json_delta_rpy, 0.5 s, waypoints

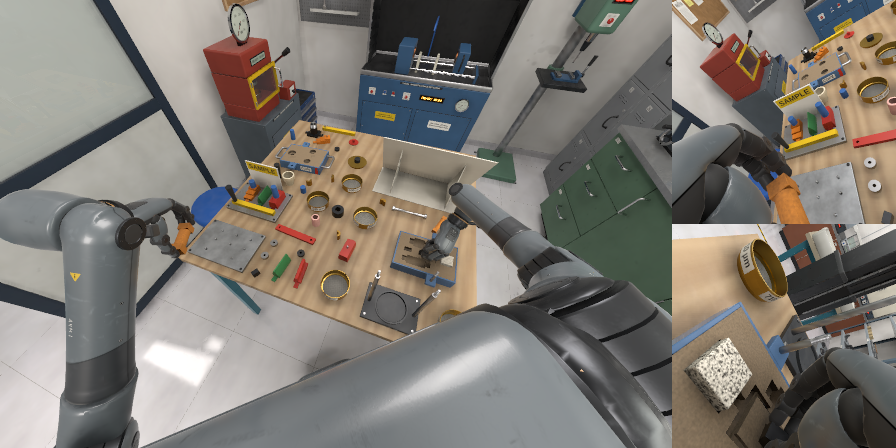R 386 -472 917, 29 34 -89, -76 66 0, 11, tips 17 33 123, 25 61 125, 6 60 125, -13 40 63. L 500 211 1209, 1 0 -100, -97 25 -1, 68, tips 17 -2 124, 27 -87 125, 6 -86 124, -14 -43 56. Base. Head -20 54. Camera 119 -25 1628, 56 -20 -80, -34 -94 0

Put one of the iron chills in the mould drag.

{"right": {"position": {"x": 5.0, "y": 6.7, "z": 8.2}, "rotation": {"roll": -15.2, "pitch": 13.1, "yaw": -1.7}, "grip": 0.00, "thumb": {"thumb_x": 1.0, "thumb_y": 9.0, "thumb_z": -3.0}, "index": {"index_x": 0.0, "index_y": -5.0, "index_z": -2.0}, "middle": {"middle_x": 0.0, "middle_y": -5.0, "middle_z": -2.0}, "ring": {"ring_x": -0.1, "ring_y": 1.0, "ring_z": -5.6}}, "left": {"position": {"x": 0.0, "y": 0.1, "z": 0.2}, "grip": 0.55, "thumb": {"thumb_x": 0.1, "thumb_y": -10.8, "thumb_z": 0.4}, "index": {"index_x": 2.0, "index_y": 5.0, "index_z": -0.4}, "middle": {"middle_x": -1.0, "middle_y": 6.0, "middle_z": -0.8}, "ring": {"ring_x": 0.1, "ring_y": 0.0, "ring_z": -0.1}}, "head": {"pan": 0.0, "tilt": 0.1}}
